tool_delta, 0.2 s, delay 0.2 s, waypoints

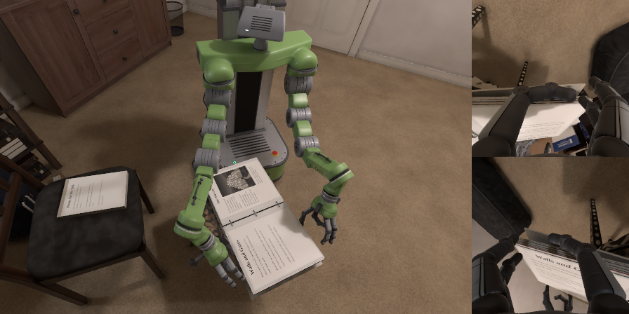R 24 917 246, 54 80 -27, -29 48 83, 46, tips 18 -58 147, 18 5 145, -18 56 147, -18 -58 147. L 342 928 393, -18 89 -42, 55 -26 -79, 32, tips 18 69 147, 18 21 107, -18 -46 150, -18 58 147. Camera 1406, 3 78 63, 100 -4 0

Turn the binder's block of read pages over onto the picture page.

R479485483503497507499t500500500i500500500m500500500r500499500 L475501476501496494501t500500500i500500500m500491500r500500500
